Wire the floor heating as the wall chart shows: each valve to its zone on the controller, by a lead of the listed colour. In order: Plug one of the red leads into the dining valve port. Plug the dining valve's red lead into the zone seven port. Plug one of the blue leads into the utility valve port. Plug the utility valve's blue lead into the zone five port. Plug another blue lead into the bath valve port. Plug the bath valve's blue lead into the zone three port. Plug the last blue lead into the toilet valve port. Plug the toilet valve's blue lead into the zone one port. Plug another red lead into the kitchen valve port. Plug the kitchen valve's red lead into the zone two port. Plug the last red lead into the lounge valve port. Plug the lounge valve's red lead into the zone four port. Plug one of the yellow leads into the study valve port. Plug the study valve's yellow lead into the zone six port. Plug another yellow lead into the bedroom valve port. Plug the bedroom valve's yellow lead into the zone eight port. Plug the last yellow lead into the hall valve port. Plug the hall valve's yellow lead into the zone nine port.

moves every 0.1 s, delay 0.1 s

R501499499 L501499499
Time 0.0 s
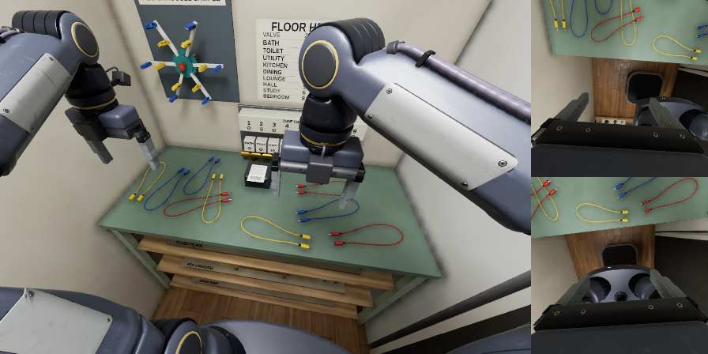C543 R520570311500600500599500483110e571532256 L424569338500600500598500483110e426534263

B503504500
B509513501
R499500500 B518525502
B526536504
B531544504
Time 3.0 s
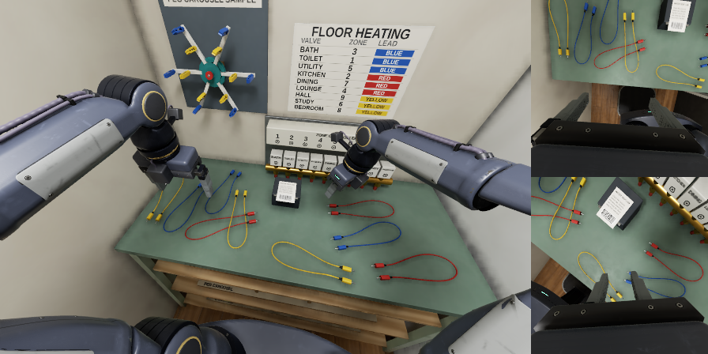C543 R553614358485597519579500561033e580538270 L452586333502599515599500483110e424535251

R529542539506476506500
R528543539506477506500
R528543538505477506500
R529544537504475507500
R528544534504475507500
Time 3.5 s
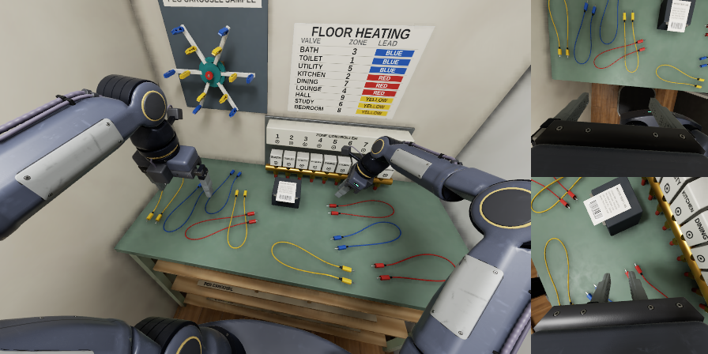C543 R568637379466593516545501589032e591556292 L452586333502599515599500483110e424535251

R524543529504477507500
R519543524503479507500
R508540514502483505500
R498534505501487503500
R495518500501493502500
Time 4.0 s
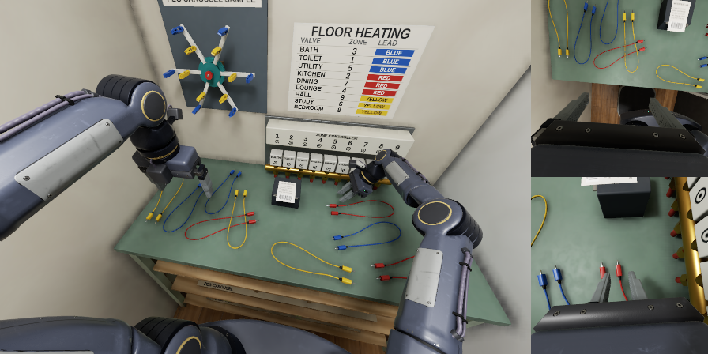C543 R577660390451587504508500600032e596590311 L452586333502599515599500483110e424535250

R497506499
hold
hold
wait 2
R499498499
L499499498
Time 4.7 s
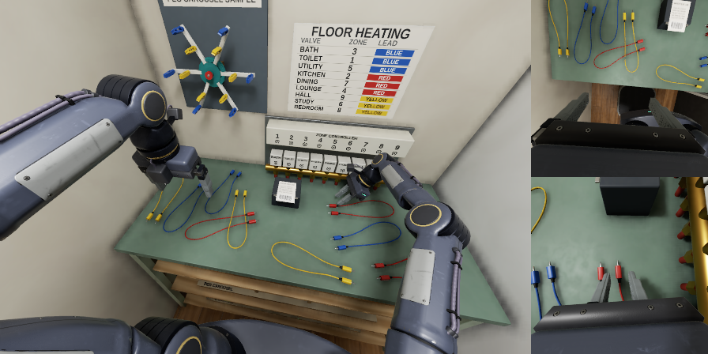C543 R576663391450586502504500600032e595595313 L452586333502599515599500483110e424535250

R499498499
hold
L500499499
hold
R497504498
R492514497500499499500
R489521497
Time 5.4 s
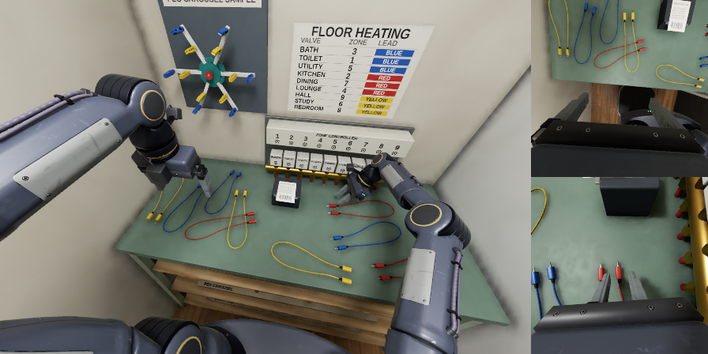C543 R576663391450586503505500600032e595594313 L452586332502599515599500483110e424535250

R492523498
R497519499500500500468
R500509499
hold
hold
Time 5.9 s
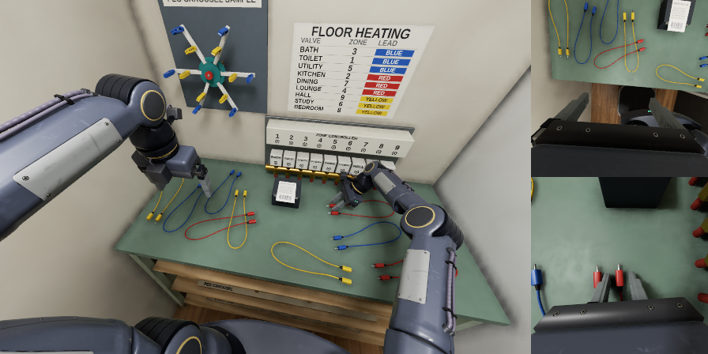C543 R573673390450587502504500600032e594598315 L452586333502599515599500483110e424535250

hold
hold
hold
hold
R501494500500502500500
R504481500500506500500
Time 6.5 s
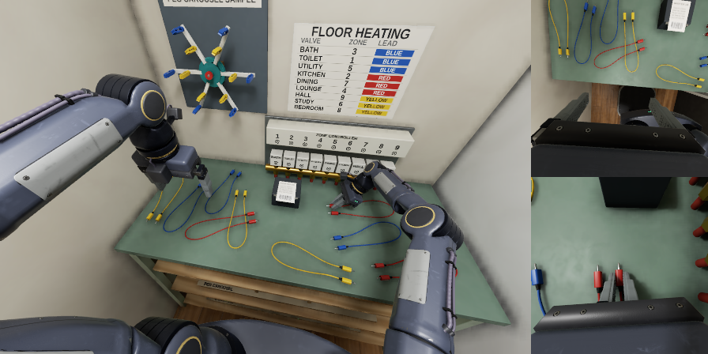C543 R573673390450587502504500600012e595598315 L452586333502599515599500483110e424535250

R503467503500513500500
R498461507500522500500
R491465510500529500500
R487472512501534500500
R485480512501535500500
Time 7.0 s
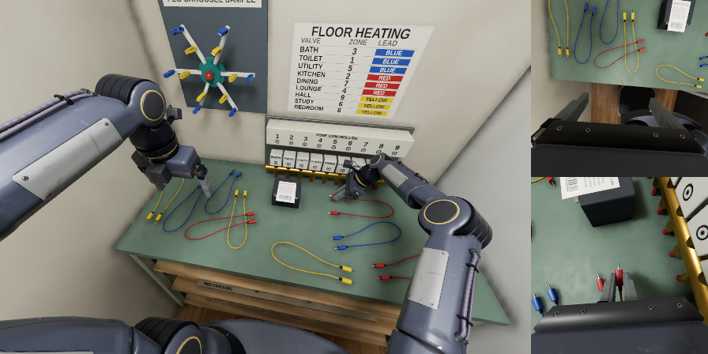C543 R572658393453587516533500594012e596584309 L452586332502599515599500483110e424535250

R486485511500535500500
R489486509500536500500
R493487505500535500500
R495487501500535500500
R497487497500536500500
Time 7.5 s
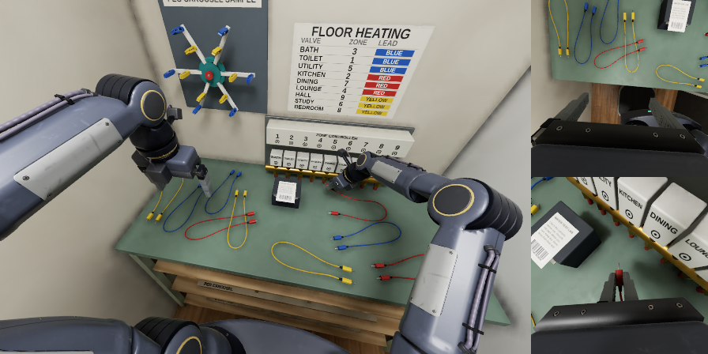C543 R566650399473587542584500555012e587565303 L452586333502599515599500483110e424535250

R498487493500535500500
R500488491500535500500
R502492497500530500500
R504498510500522500500
R506503520500514500500
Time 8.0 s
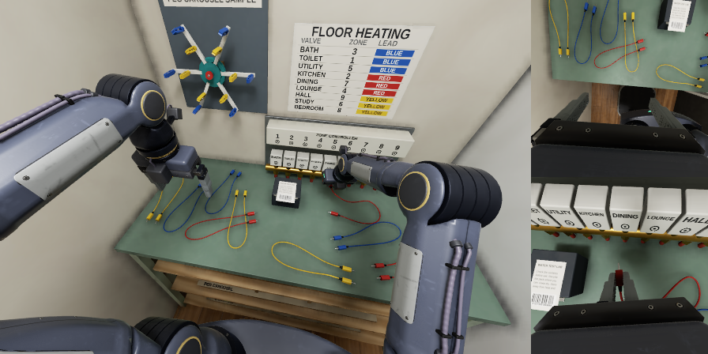C543 R566644397502587550600500496012e564553301 L452586333502599515599500483110e424535251

R506505525
R505505522
R504503517
R502500511
hold
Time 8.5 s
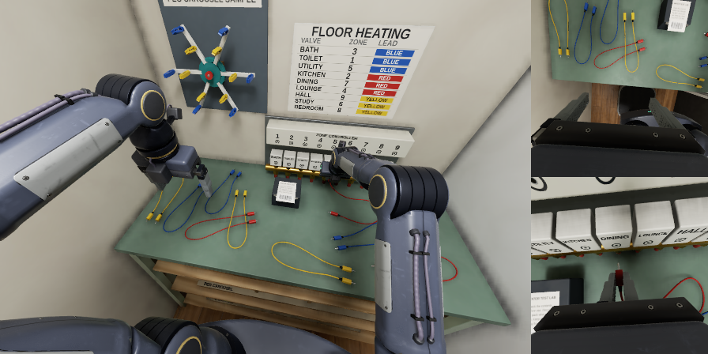C543 R568647408509587549599499484012e559561309 L452586333502599515599500483110e424535250

R500499500
hold
hold
R500499499500501500500
R500499500
R501498504
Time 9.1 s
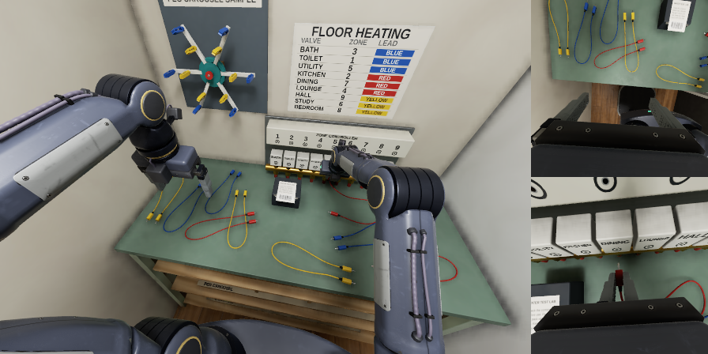C543 R568647409509587549599500483012e559562309 L452586333502599515599500483110e424535250

R502498509
R502499511500500501500
R502499510
R503499509
R502499509
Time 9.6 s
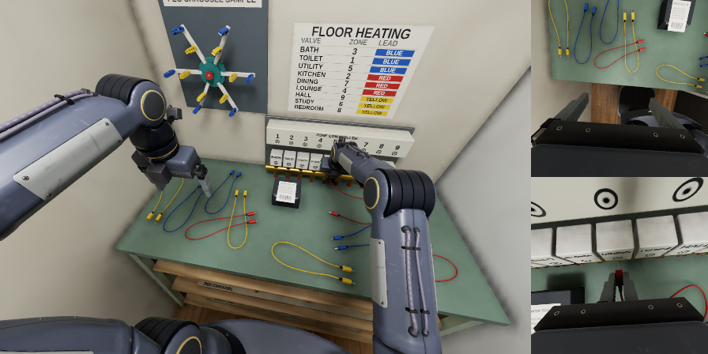C543 R569646414508587549598500483012e560566312 L452586333502599515599500483110e424535250

R502500509
R502499509
R503499510
R503499510
R503499509
